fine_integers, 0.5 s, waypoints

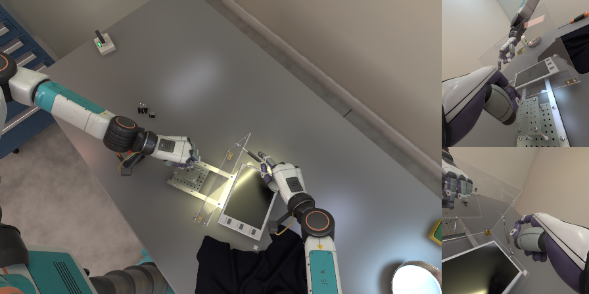R 553 -60 100, -7 49 -87, 55 75 38, 0, tips 33 78 94, 29 110 116, 5 29 74, -8 26 68, -19 29 65. L 409 102 99, 16 -29 -94, -66 67 -32, 0, tips 22 -44 80, 18 -50 119, 6 -36 87, -9 -31 78, -20 -32 71. Camera 362 -181 886, 18 32 -93, 76 -64 -8
55301,-6001,10016,-7894,-27338,-6910,0,3275,7819,9415,2892,10989,11570,536,2892,7414,-839,2569,6842,-1940,2852,6473,40932,10161,9894,-11385,28343,-5211,0,2156,-4442,8012,1770,-4972,11925,595,-3625,8687,-894,-3126,7835,-1964,-3233,7086

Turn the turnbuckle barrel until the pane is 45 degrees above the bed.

56370,-3451,6729,-10015,-25506,-7302,0,3325,7788,9437,2894,10984,11572,539,2857,7470,-879,2655,6869,-1851,2866,6442,40906,10155,9895,-11380,28347,-5214,0,2125,-4482,7988,1742,-4966,11971,657,-3659,8710,-900,-3109,7792,-1938,-3232,7172
